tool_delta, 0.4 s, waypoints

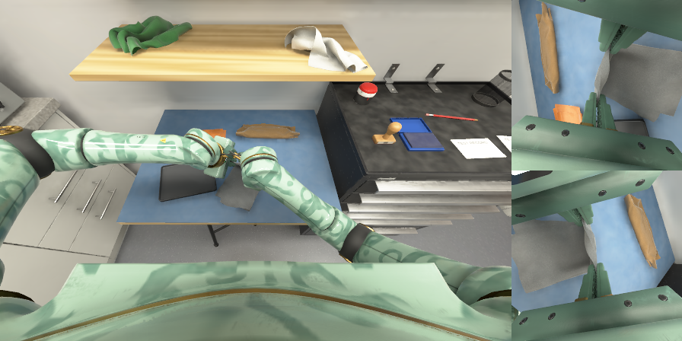R 4 474 301, -2 85 53, 30 -50 82, 4. L -80 477 331, 24 87 44, -30 50 -81, 4. Base. Head 0 58. Camera 1383, 0 85 53, 100 0 0

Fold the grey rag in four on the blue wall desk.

R502475492497500499496 L500523492503500500502 B500500500
